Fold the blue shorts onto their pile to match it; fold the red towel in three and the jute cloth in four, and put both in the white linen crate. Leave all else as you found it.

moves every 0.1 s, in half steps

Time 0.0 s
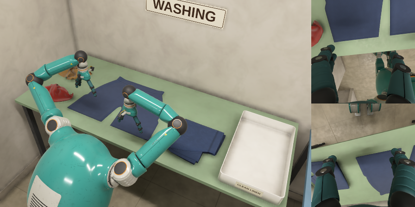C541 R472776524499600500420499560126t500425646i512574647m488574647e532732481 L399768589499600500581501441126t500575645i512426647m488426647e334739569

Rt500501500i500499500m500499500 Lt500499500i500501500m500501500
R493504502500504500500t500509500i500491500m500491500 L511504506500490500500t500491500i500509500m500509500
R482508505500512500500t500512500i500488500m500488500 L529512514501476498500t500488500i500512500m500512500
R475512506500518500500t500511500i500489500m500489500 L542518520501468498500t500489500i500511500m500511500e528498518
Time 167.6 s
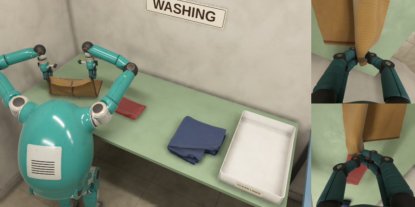C541 R402776634500600506507493600000t500496645i512505647m488500647e467739603 L322788641500600505492505400000t500508646i512495647m488496648e259742600

R500528544494502500500 L493526527485500501500
R501528542494500500500 L493524527487500502500
R502530539494500500500 L494524525487500502500
R500530538496500501500e486512512 L496524526487500502500e519506519
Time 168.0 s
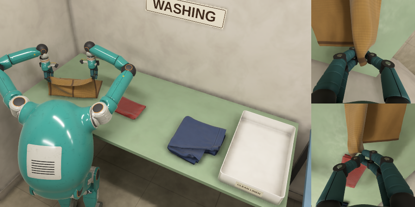C541 R402782644501600501508499600000t500496645i512505647m488500647e464744607 L320794647499600494493494400000t500508646i512495647m488496648e263744604

R500532540497500501500 L498524527489500501500
R501534542497500501500 L498524527491500501500
R501536542497500501500 L497526528491500501500
R501536542 L499526529494500500500
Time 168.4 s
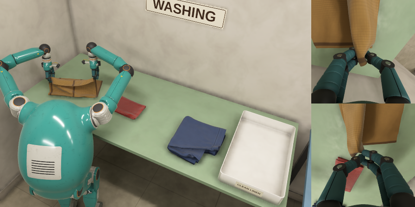C541 R402790652500600498508502600000t500496645i512505647m488500647e460747610 L320799653499599486493486401000t500508646i512495647m488496648e267747609

R503536541498500499500 L499526529494500500500
R502536539 L499526527494500500500
R500538538497500501500 L500526525494500500500
R501536536 L501524523496500501500
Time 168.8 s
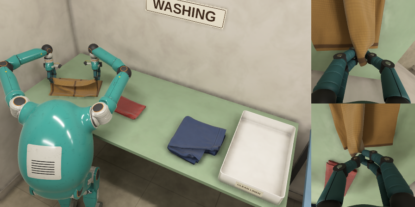C541 R402798661500600496508504600000t500496645i512505647m488500647e456752613 L319805658499598481493481402000t500508646i512495647m488496648e272750613

R501534534 L501522521496500501500
R503532530500500500500 L499520521496500501500
R501532530498500499500 L500522519494500500500
R501532530 L500522519494500500500
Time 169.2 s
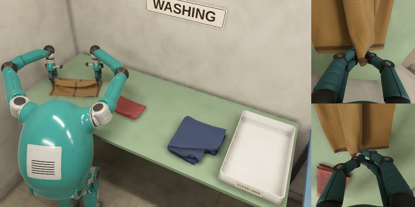C541 R403805668500600495508505600000t500496645i512505647m488500647e451756615 L319809663499597476493476403000t500508646i512495647m488496648e276753617

R499532527 L500520519496500501500
R500530525500500500500 L501518517495500503500
R501530523497500501500 L501518515495500503500
R501530523e477508505 L501518515496502501500
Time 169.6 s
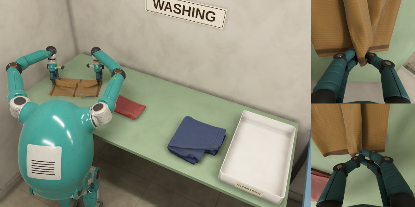C541 R403812674499600494508506600000t500496645i512505647m488500647e446760617 L320813667498596472493472404000t500508646i512495647m488496648e281756620

R501530521 L502518513496500501500
R500526519500500500500 L501516511496500501500
R501518511 L500510506
R501506504
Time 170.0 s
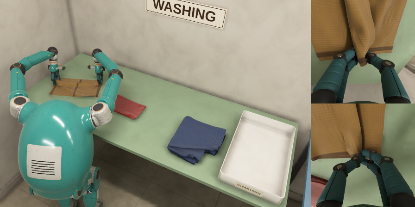C541 R403818678499600493508507599000t500496645i512505647m488500647e442762618 L320817669497595469493469405000t500508646i512495647m488496648e285759622

hold
hold
Rt500514492i500488494m500489494 L502500501503500499500t500482491m500514493
R500500500503500499500t500502497i500499498m500502498 L502498501507500498500t500495496i500501498m500502497
